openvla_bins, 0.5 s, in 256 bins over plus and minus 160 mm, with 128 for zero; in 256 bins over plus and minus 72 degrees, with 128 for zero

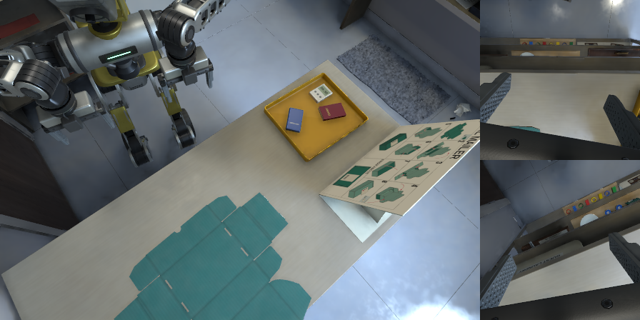R -403 -76 726, -5 38 92, 90 -38 20, 110. L -141 -195 765, -4 38 92, 90 -38 20, 110. Base. Camera 854, 5 -38 -92

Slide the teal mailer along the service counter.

128 128 128 128 128 128 255 128 128 128 128 128 128 255 214 126 123
